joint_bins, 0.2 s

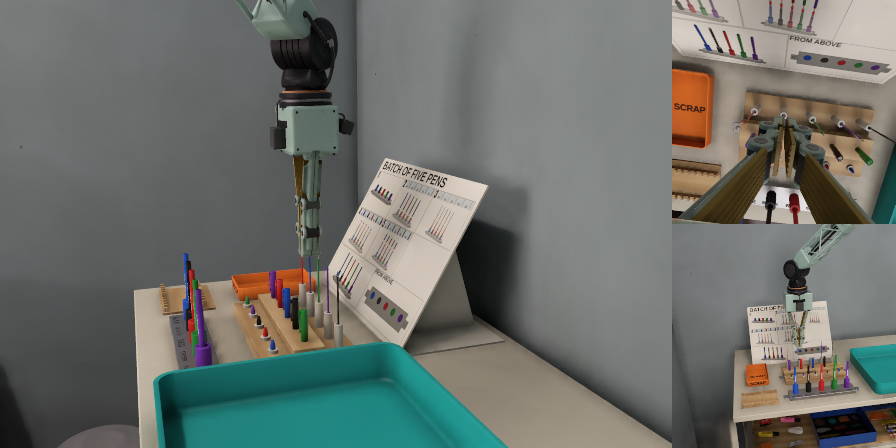R joints 50 52 78 0 51 -140, 632 -707 949, 0 0 -100, -100 -2 0, 2. Torso joints 152. Camera -449 -431 1223, 94 -28 -21, -29 -96 -1

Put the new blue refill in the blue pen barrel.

128 125 127 128 132 128 0 128
